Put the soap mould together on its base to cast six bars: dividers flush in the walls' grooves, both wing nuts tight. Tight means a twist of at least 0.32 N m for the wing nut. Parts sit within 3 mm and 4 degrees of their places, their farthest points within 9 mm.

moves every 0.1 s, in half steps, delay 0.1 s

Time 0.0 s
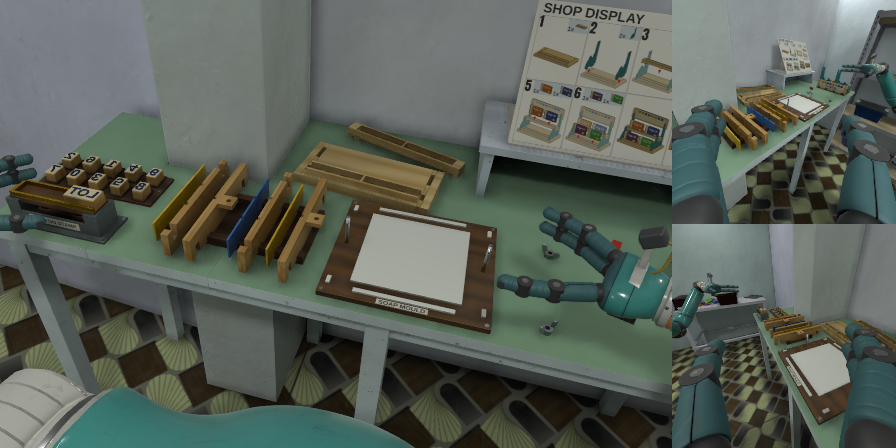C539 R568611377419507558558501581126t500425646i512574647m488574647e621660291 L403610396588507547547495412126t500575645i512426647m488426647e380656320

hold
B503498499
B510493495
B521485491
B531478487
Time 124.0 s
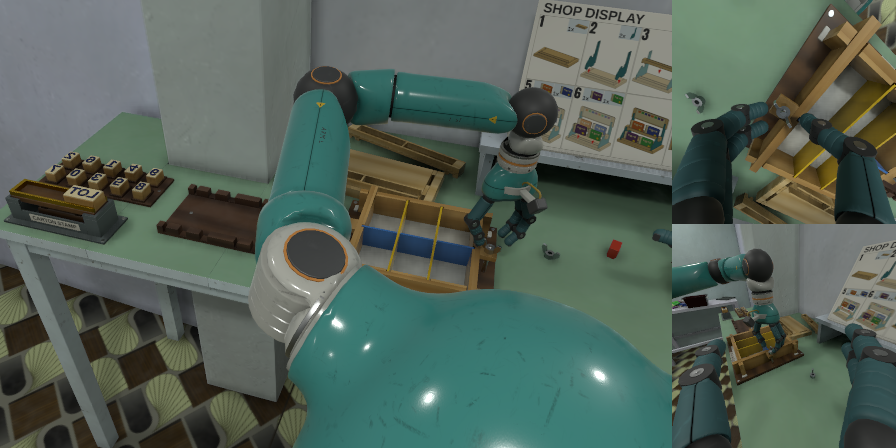C539 R627611399428507569569501572126t500425646i512574647m488574647e667660307 L575647429499600500405499470034t500526645i512475647m488475646e501589431

L500500500500420500500
L500500500500402500500
L500500500500392500500e498486498
L500500500502390500500
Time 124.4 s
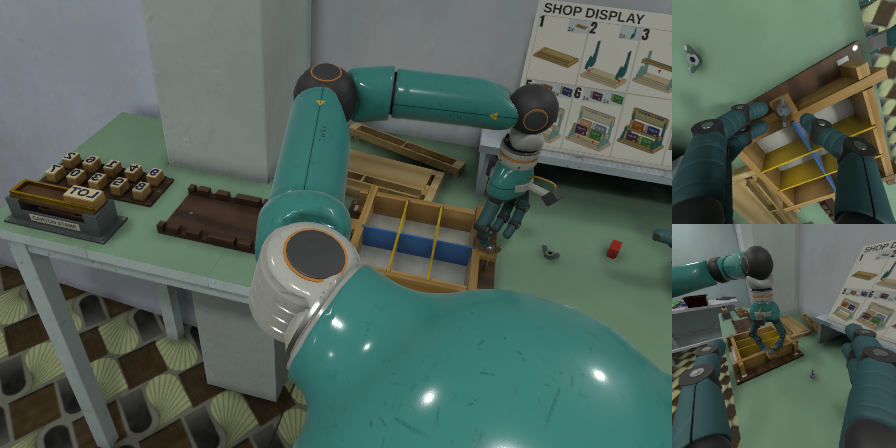C539 R627611399428507569569501572126t500425646i512574647m488574647e667660307 L575647429499600500434499425034t500526645i512475647m488475646e501588431

L500500500502392500500
L500500500500392500500
L500500500500392500500e500484496
L500500502500390500500
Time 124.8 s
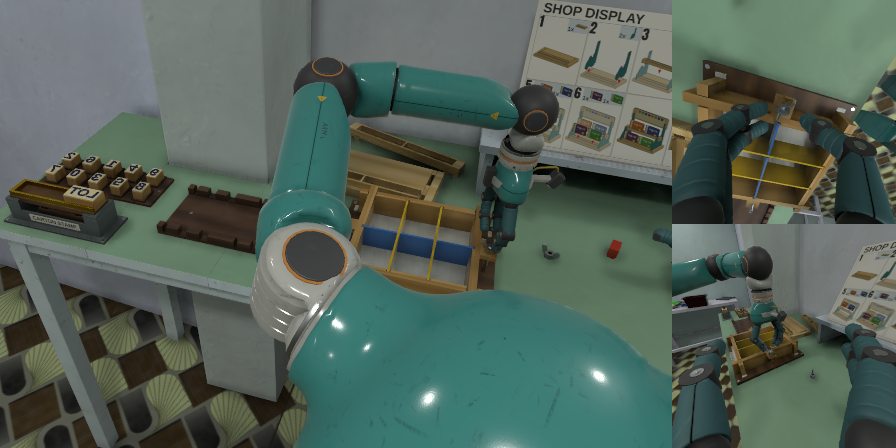C539 R627611399428507569569501572126t500425646i512574647m488574647e667660307 L575647429499600500509500400034t500526645i512475647m488475646e501586430

L500500500500390500500
L500502500500392500500
L500498500500392500500e500484496
L500498500500392500500
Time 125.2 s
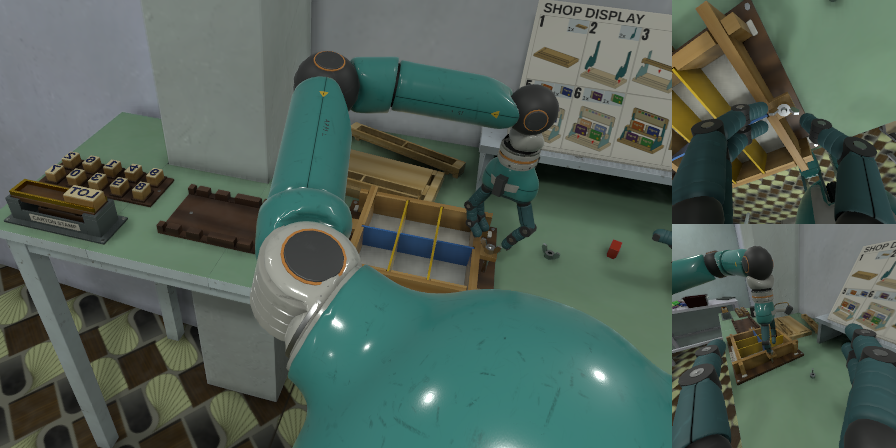C539 R627611399428507569569501572126t500425646i512574647m488574647e667660306 L575647429499600500578500437034t500526645i512475647m488475646e501583430

L500500500502392500500
L500502500500390500500
L500500500500390500500e504480494
L500500500500394500500
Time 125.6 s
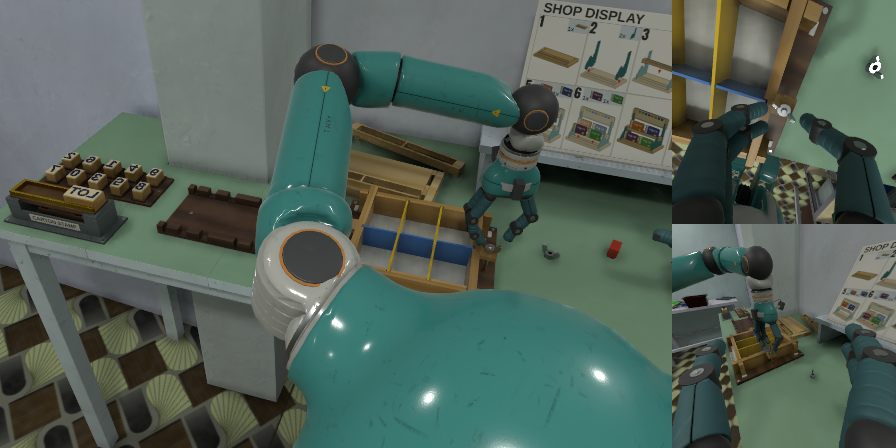C539 R627611399428507569569501572126t500425646i512574647m488574647e667660307 L575647429499600500599501513034t500526645i512475647m488475646e502580429

L500498498500410500500
L500502500500430500500
L500510502500460500500
L500518500
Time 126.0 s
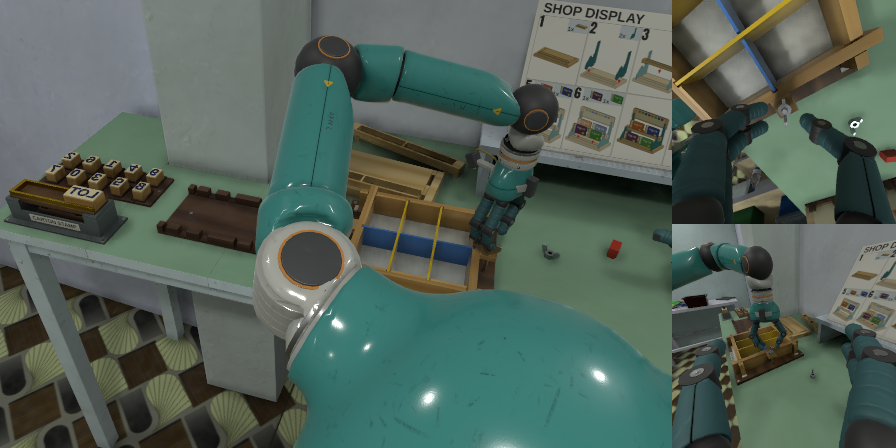C539 R627611399428507569569501572126t500425646i512574647m488574647e667660307 L575647429500600500569500572034t500526645i512475647m488475646e502577428

L500522500502498500500
L502522502
L502514500
hold
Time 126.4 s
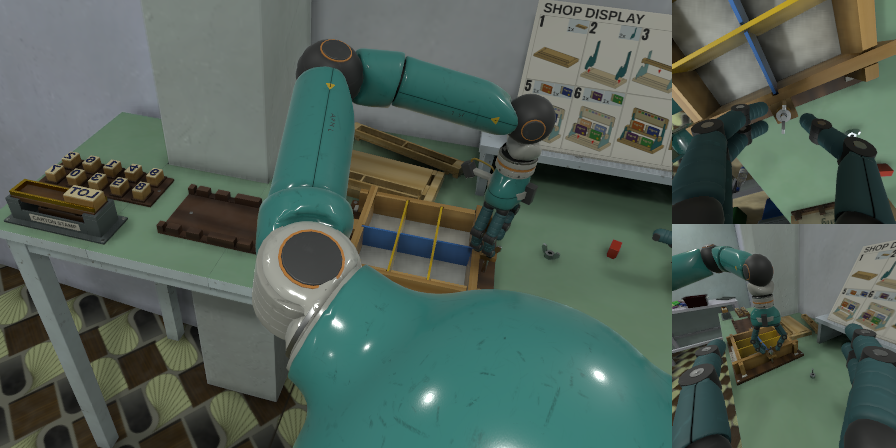C539 R627611399428507569569501572126t500425646i512574647m488574647e667660307 L575651429500600501565500576034t500526645i512475647m488475646e502579428

hold
Lt500496500i500504500m500504500
Lt500495500i500505500m500505500
Lt500495500i500505500
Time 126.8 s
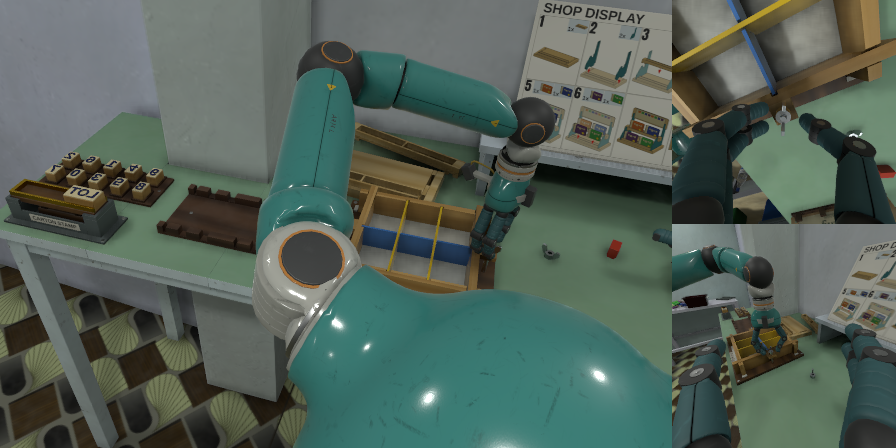C539 R627611399428507569569501572126t500425646i512574647m488574647e667660307 L576652429500600501565500576031t500524645i512476647m488477646e503579428

Lt500495500i500505500m500505500
Lt500495500i500505500m500505500
Lt500495500i500505500m500505500
Lt500495500i500505500m500505500
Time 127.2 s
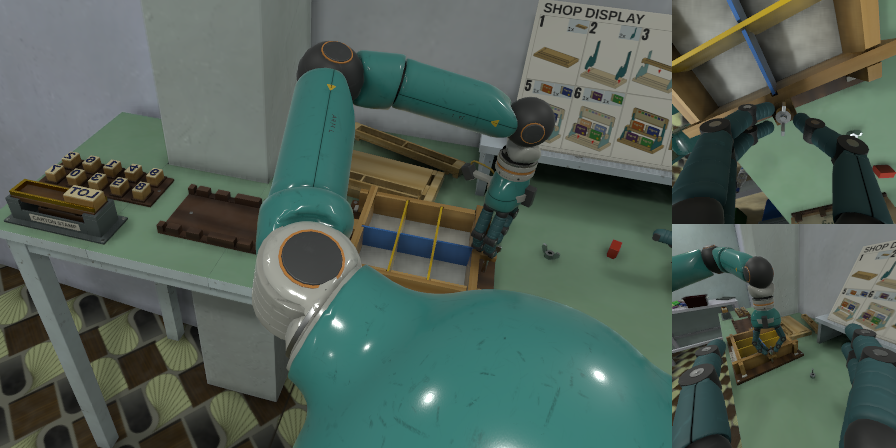C539 R627611399428507569569501572126t500425646i512574647m488574647e667660307 L576652429500600501565500576019t500518645i512482647m488482646e503579428

Lt500495500i500505500m500505500
Lt500495500i500505500m500505500
Lt500495500i500505500m500505500
Lt500501500i500505500m500505500
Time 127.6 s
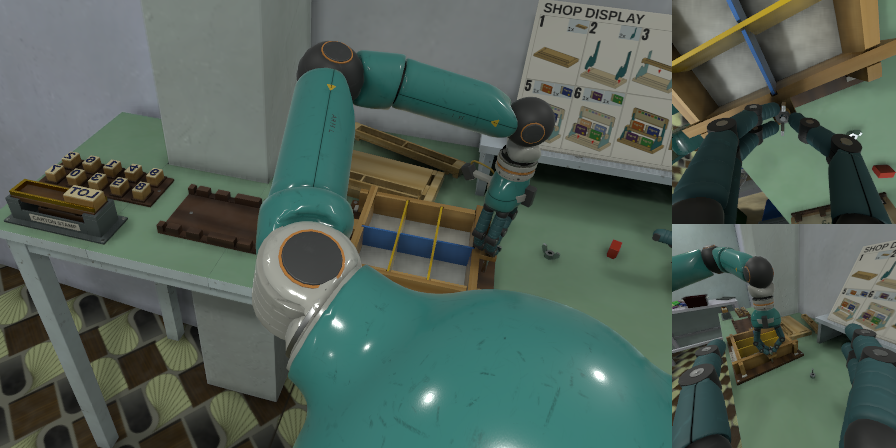C539 R627611399428507569569501572126t500425646i512574647m488574647e667660307 L576652429500600501565500576008t500513646i512488647m488488647e503579428

Li500505500m500505500
Lt500498499i500501499m500501499
Lt500490497i500504498m500503498
L500502502t500489496m500503498
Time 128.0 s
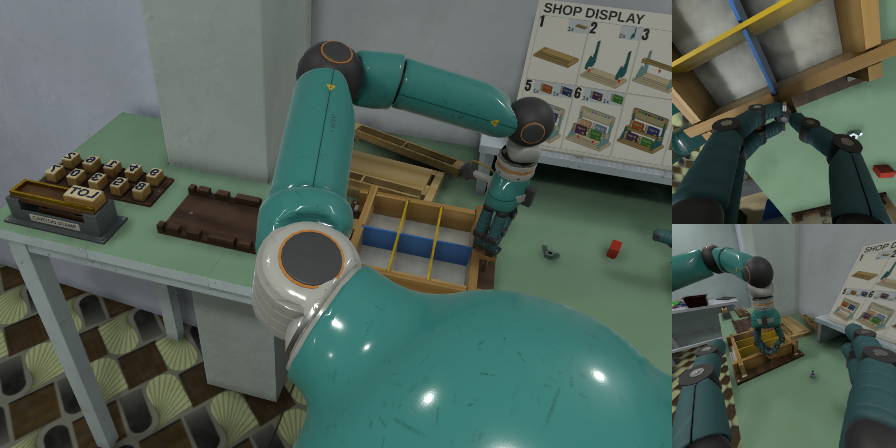C539 R627611399428507569569501572126t500425646i512574647m488574647e667660307 L575652429500600501565500576006t500514646i512490647m488491647e503579428

Lt500493498
Lt500495498i500505498m500504498
Lt500497499i500506498m500505498
Lt500496498
L500502500500504500500t500495498i500507497m500506498
L500502500500524500500t500494498m500507498
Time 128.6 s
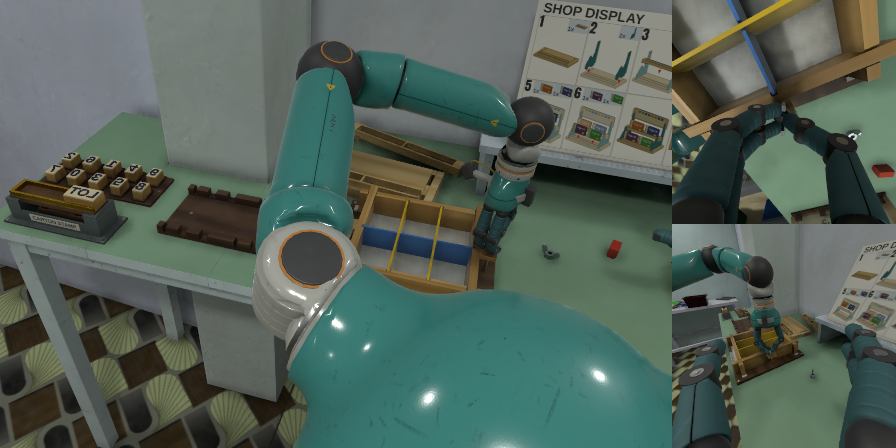C539 R627611399428507569569501572126t500425646i512574647m488574647e667660307 L576651429500600501565500576000t500507644i512491647m488491646e502579428

L500502500500546500500t500493497i500508496m500507497
L500502500500568500500i500510496m500507497
L500502502500582502500t500492496i500512495
L500504502500576502500t500491496i500515494e502508502
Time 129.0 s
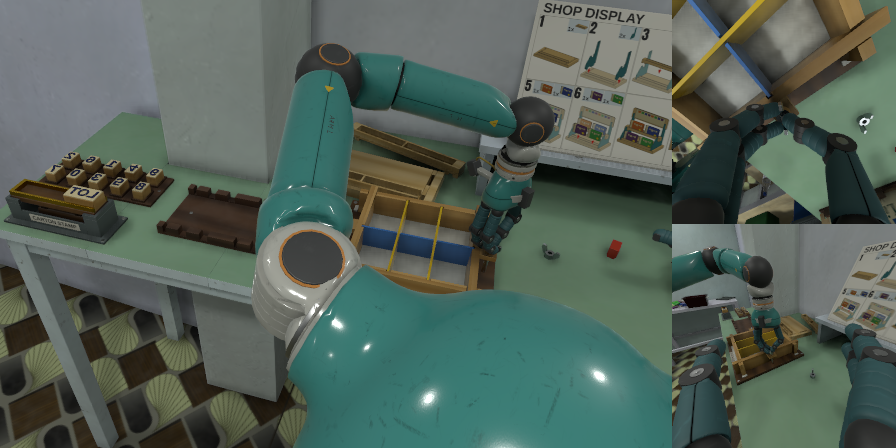C539 R627611399428507569569501572126t500425646i512574647m488574647e667660307 L576651429500600501585499553000t500507644i512488647m488493646e502580429

L500504504500560500500t500490495i500518492
L500504504500536500500t500489495i500521491m500503499
L500504504500516500500t500488494i500523490
hold
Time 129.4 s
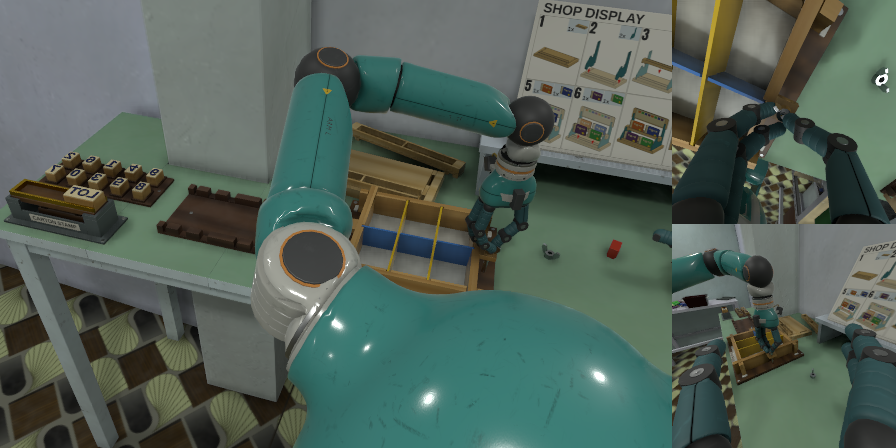C539 R627611399428507569569501572126t500425646i512574647m488574647e667660307 L575651429500600500599500514000t500508644i512485648m488496645e502581429

Lt500486493i500524489
L500504504500506500500i500525489m500504499
L500504504500522500500t500485492m500504498
L500504504502540500500t500484491i500526488
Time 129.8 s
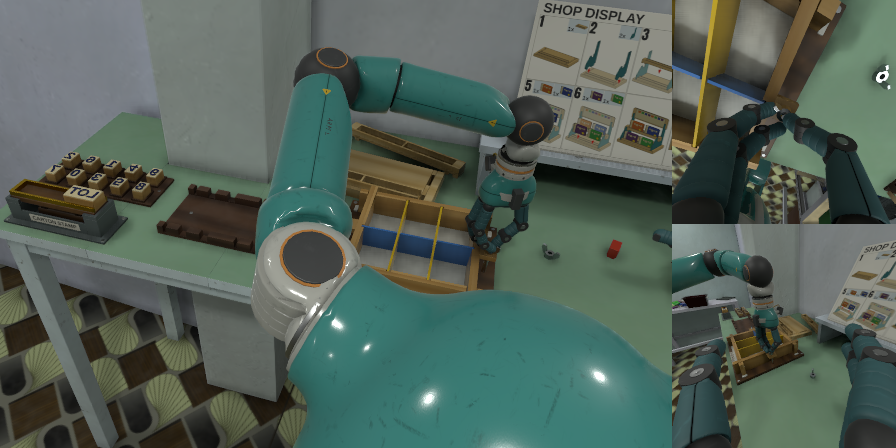C539 R627611399428507569569501572126t500425646i512574647m488574647e667660307 L575651429500600500599500511000t500508644i512485648m488496645e501582429

L502504504502558500500
L502504504502568502500t500482490i500527487m500505498
L502504504500564502500
L502506504500552500500t500481489i500529485m500506497e500500500
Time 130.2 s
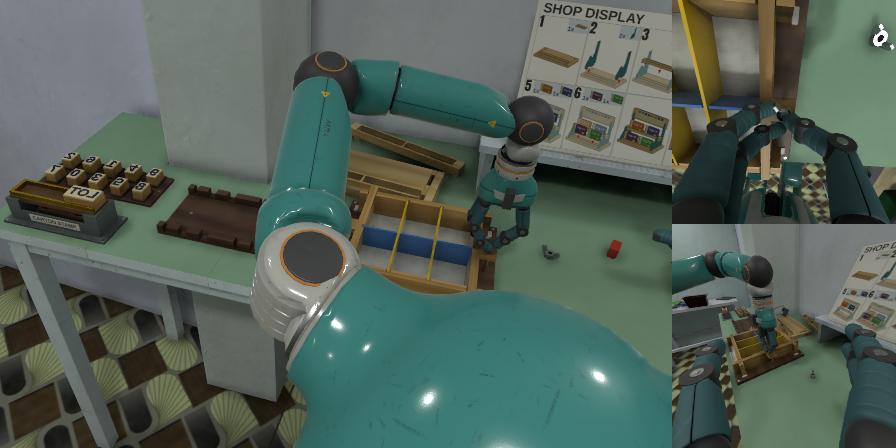C539 R627611399428507569569501572126t500425646i512574647m488574647e667660307 L575651429500600500596500472000t500508644i512484648m488496645e501583430

L502506504502532500500
L502504504502516500500t500480488i500528487m500506497
Lt500479488i500530485m500507497
hold
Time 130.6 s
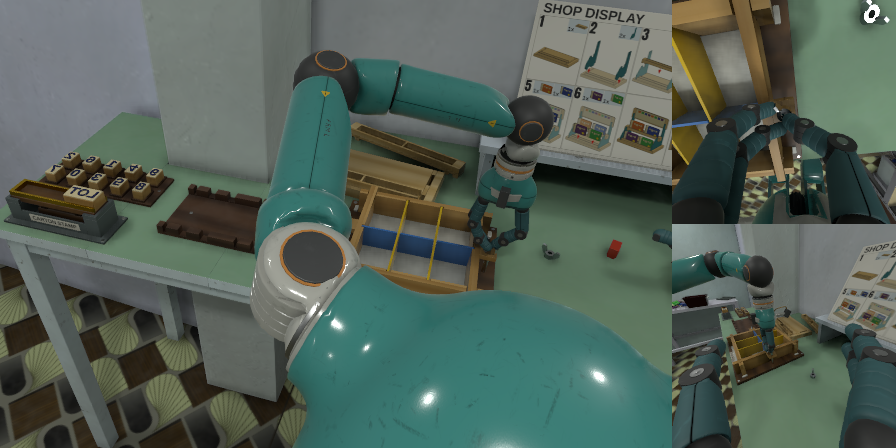C539 R627611399428507569569501572126t500425646i512574647m488574647e667660307 L575651429500600500590500457000t500507644i512484648m488496645e501583430

Lt500483491i500524490m500506498
Lt500494497i500508497m500502499
Lt500501500i500499500m500499500
Lt500502500i500498500m500497500
Lt500504500i500497500m500496500
Lt500505500i500497499m500495500
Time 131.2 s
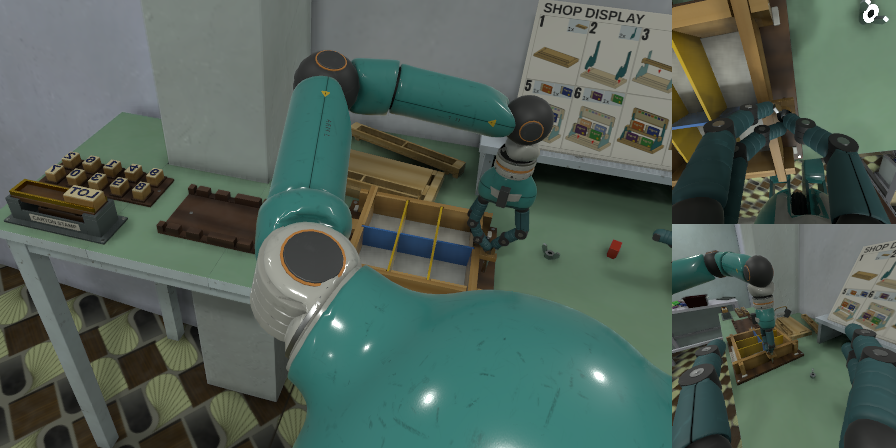C539 R627611399428507569569501572126t500425646i512574647m488574647e667660307 L575651429500600500590500456003t500508643i512481649m488496645e501583430

Lt500516502i500492498m500482501
Lt500519503i500493498m500478502
Lt500514502i500497499m500477503
Lt500504501i500502500m500491502
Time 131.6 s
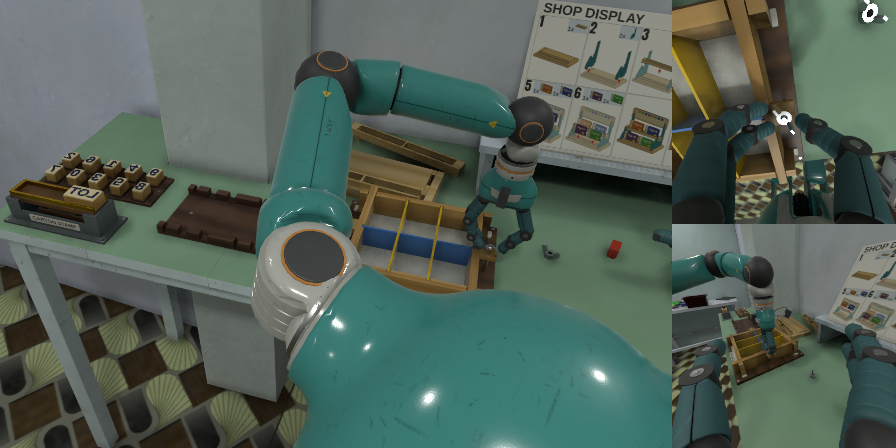C539 R627611399428507569569501572126t500425646i512574647m488574647e667660307 L575652429500600500589500455030t500524645i512474647m488479646e502583430

Lt500499500i500503500m500500501
Lm500504500
hold
Lt500499500m500502500
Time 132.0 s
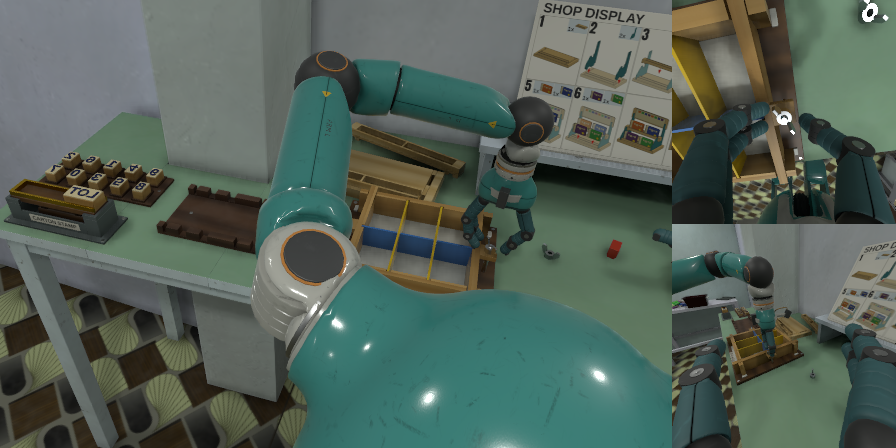C539 R627611399428507569569501572126t500425646i512574647m488574647e667660307 L575652429500600500589500454032t500525646i512476647m488476647e502583430

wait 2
L500488500
L502474500
L510464504500492500500
L518464509500484500500t500499500i500502500m500501500
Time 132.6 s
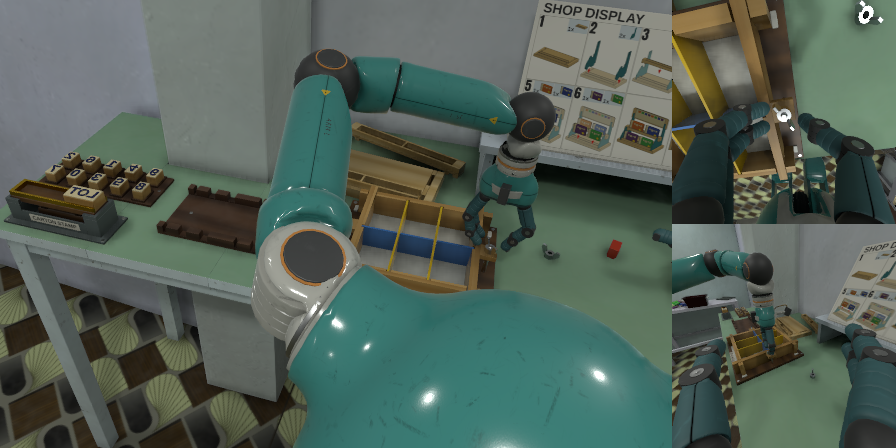C539 R627611399428507569569501572126t500425646i512574647m488574647e667660307 L576649429500600500589500454030t500524646i512476647m488477647e502582429

L530476511500474502500
L537490515500468502500
L541498518500464502500
L541498518502464502500
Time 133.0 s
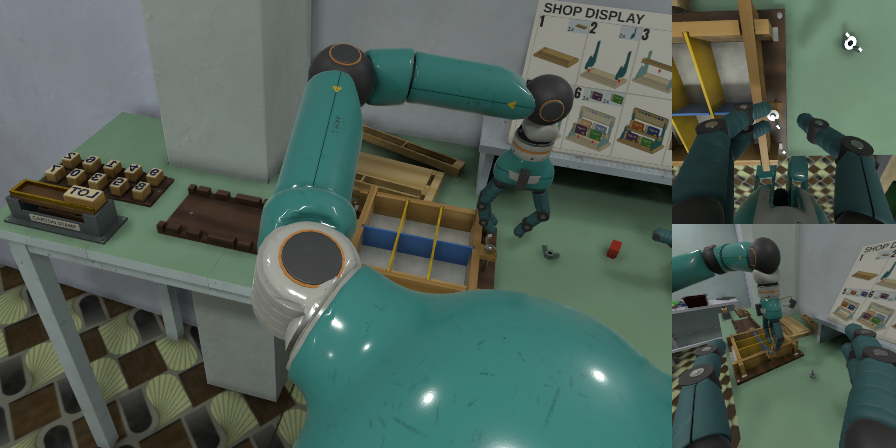C539 R627611399428507569569501572126t500425646i512574647m488574647e667660307 L581644432499600500596501471028t500523645i512478647m488478647e508580428

L541496516502464502500
L541496516500464500500
L541498516500464500500
L541500518500464502500
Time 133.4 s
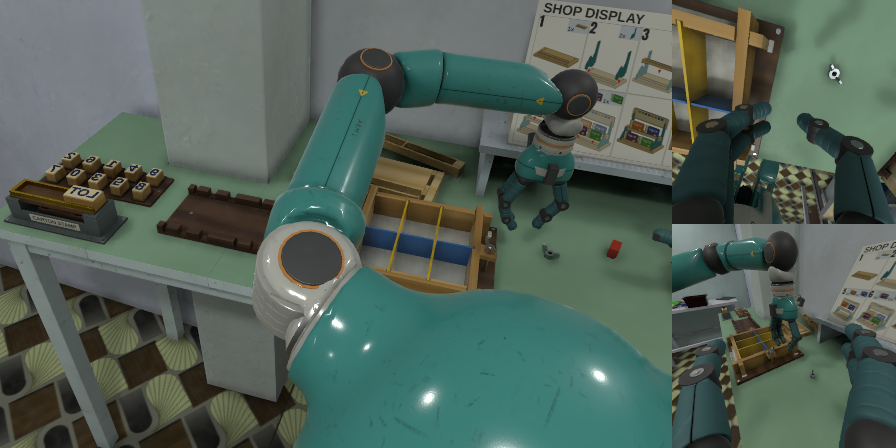C539 R627611399428507569569501572126t500425646i512574647m488574647e667660307 L590643435498600500600502498028t500523645i512478647m488478647e518580426

L541502518500464502500
L541504518500464500500
L539506517500464500500
L539506517500464502500
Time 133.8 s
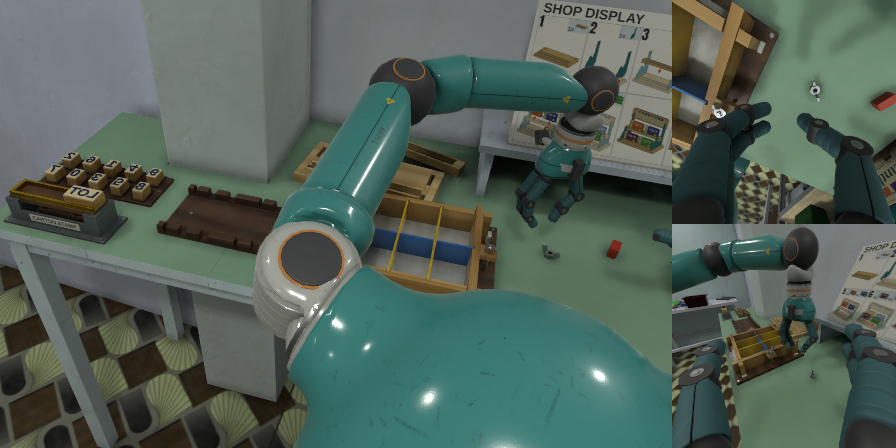C539 R627611399428507569569501572126t500425646i512574647m488574647e667660307 L599643439497600499597504525028t500523645i512478647m488478647e528582423

L541506518502464502500
L541506516502464500500
L534518513500470500500
L524536511500478500500
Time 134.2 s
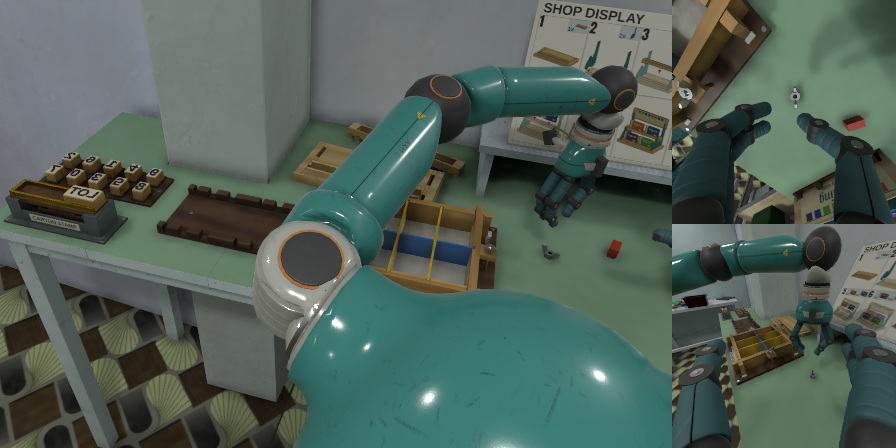C539 R627611399428507569569501572126t500425646i512574647m488574647e667660307 L608644443496600498586504550028t500523645i512478647m488478647e540585418

L514554507500488500500
L504562502
L500554500
L500536500
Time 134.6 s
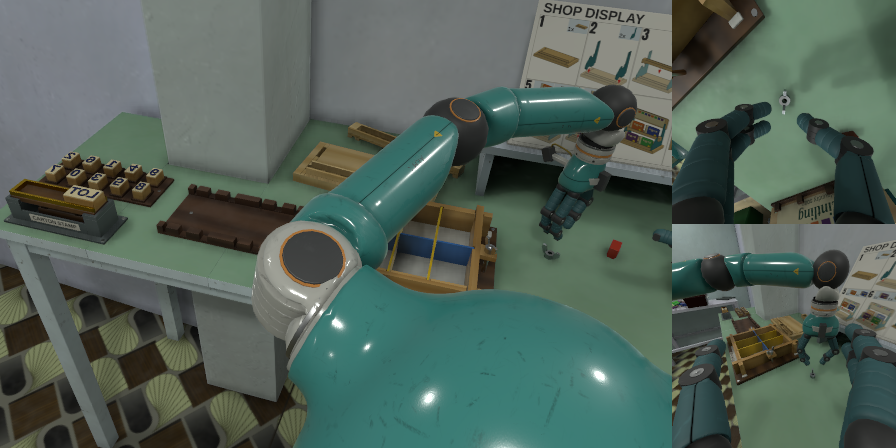C539 R627611399428507569569501572126t500425646i512574647m488574647e667660307 L611653444496600497581505559028t500523645i512478647m488478647e545592416

L500518500
hold
hold
hold
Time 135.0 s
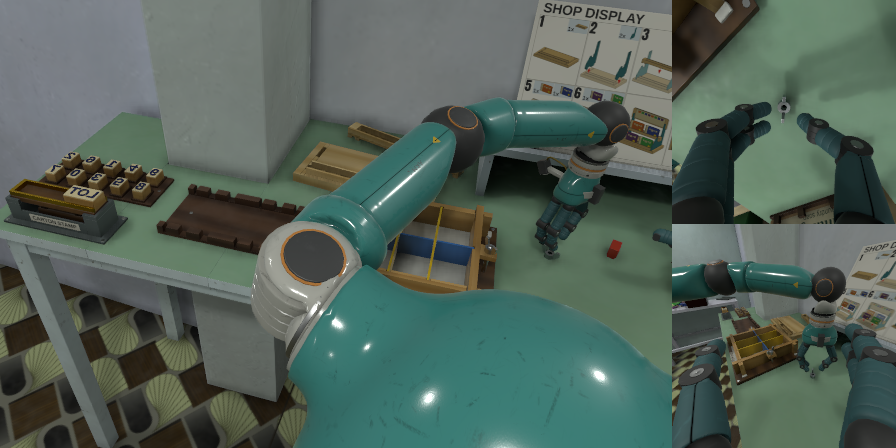C539 R627611399428507569569501572126t500425646i512574647m488574647e667660307 L611660444496600497581505559028t500523645i512478647m488478647e545595416

L500512498
L502524498500502500500
L502532498
L500532500t500497500i500503500m500503500
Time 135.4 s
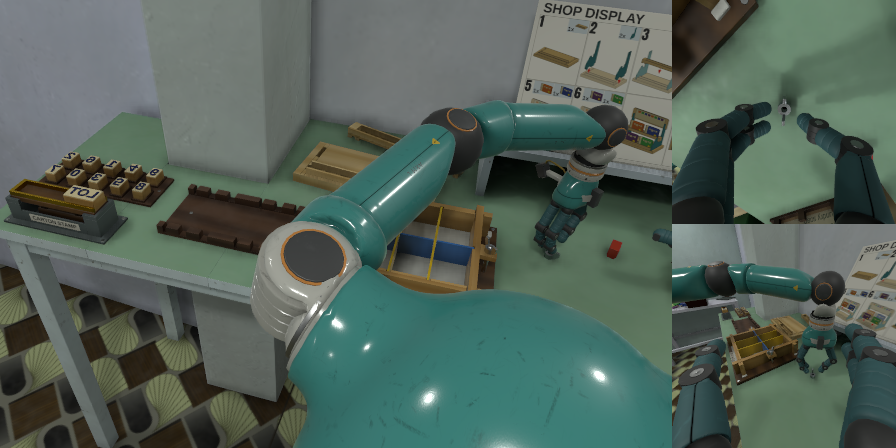C539 R627611399428507569569501572126t500425646i512574647m488574647e667660307 L611662444496600497581505558028t500523645i512478647m488478647e545596416

L498528502t500497499i500503499m500503499
L500520500t500498500i500502500m500503500
L500510500t500497499i500503499m500502499
Lt500495499i500505499m500504499
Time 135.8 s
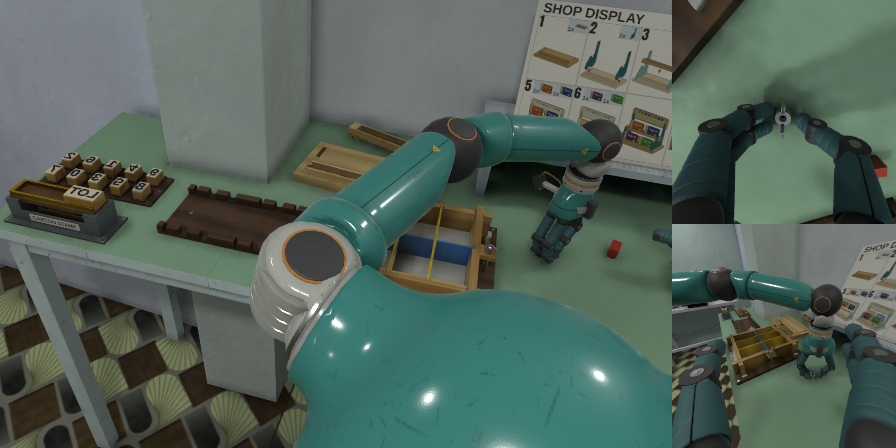C539 R627611399428507569569501572126t500425646i512574647m488574647e667660307 L611668444496600497581505558023t500520645i512481646m488480646e546599416

Lt500500501i500500501m500500501
Lt500498501i500503501m500502501
Lt500498501i500504501m500503501
Lt500497501i500506500m500505500
Lt500496500i500506499m500506499
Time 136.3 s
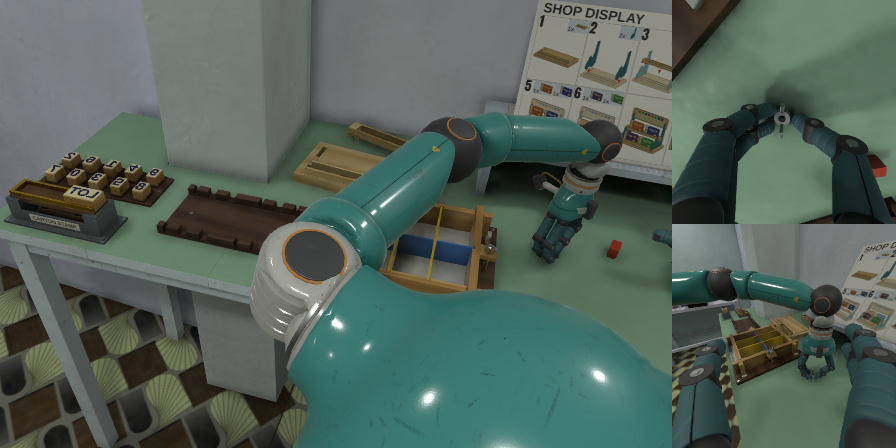C539 R627611399428507569569501572126t500425646i512574647m488574647e667660307 L612668444497600498581504558017t500518645i512484647m488483647e546599416

Lt500495500i500506500m500506500
Lt500497500i500503500m500505500
Lt500500499i500500499m500505500
Lt500497499i500503498m500501499
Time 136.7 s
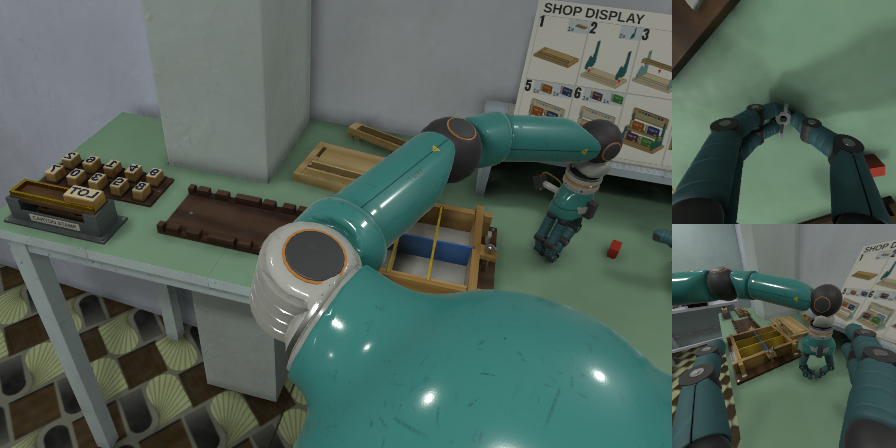C539 R627611399428507569569501572126t500425646i512574647m488574647e667660307 L612668444497600498581504558010t500516646i512489647m488488647e545599416

Lt500493498i500506498m500503499
Lt500490497i500508498m500504498
Lt500490496m500506497
L498504498i500507497
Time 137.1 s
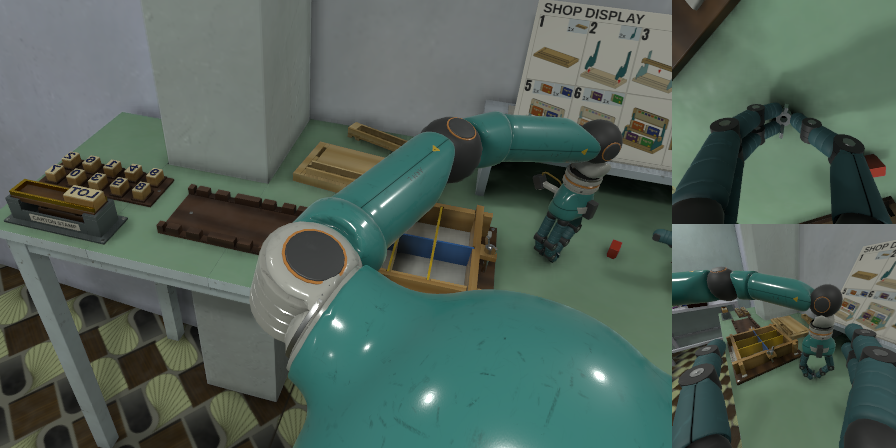C539 R627611399428507569569501572126t500425646i512574647m488574647e667660307 L612668444497600498581504558008t500515645i512490647m488489647e545599417

Li500507497
Lt500491497
hold
L498502500
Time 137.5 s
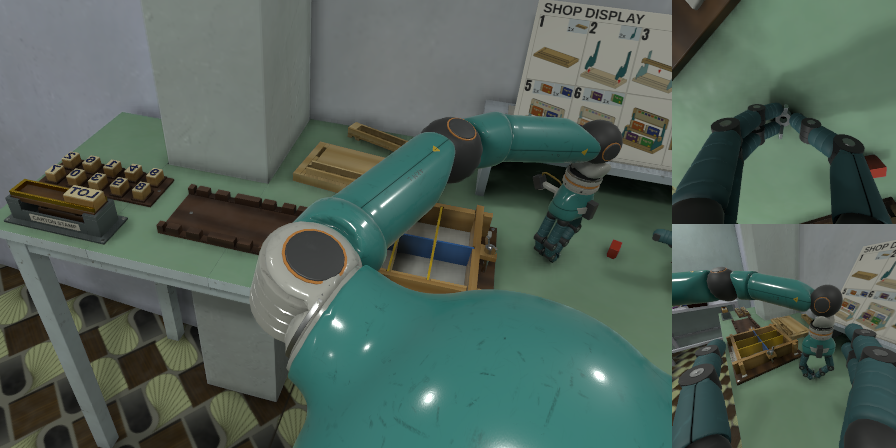C539 R627611399428507569569501572126t500425646i512574647m488574647e667660307 L612668444497600498581504558008t500515645i512490647m488490646e546599416

L498492500
L498478498
L500454500t500492497i500506498m500505498
L500436500t500494498i500505499m500504499
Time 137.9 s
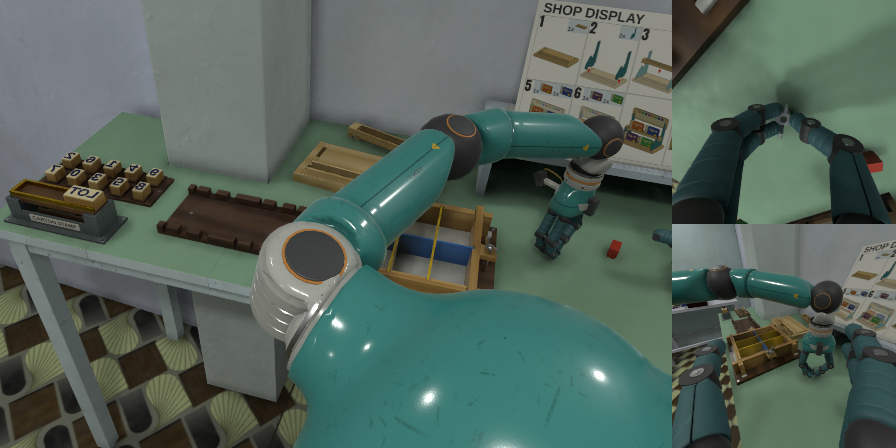C539 R627611399428507569569501572126t500425646i512574647m488574647e667660307 L611666444496600497581505558008t500515645i512490647m488490646e545598417

L498422500
L492420500i500506498
L474434501500494502500m500505498
L452454502500490502500
